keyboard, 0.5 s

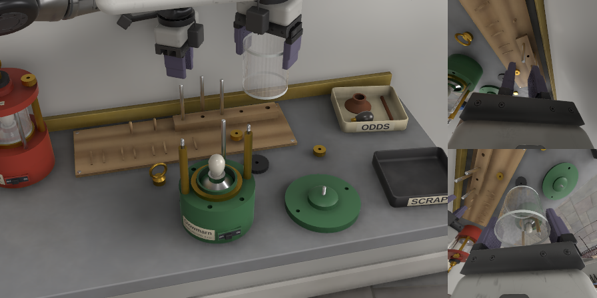R 71 531 874, 0 100 0, 85 0 -53, 79. L -89 636 989, 1 100 -2, 33 2 94, 26. Base. Camera 786, 0 65 76, 100 0 0

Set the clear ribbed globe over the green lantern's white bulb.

R> a66 r28 s108 q2 x2 L> f19 w3 i1 q1
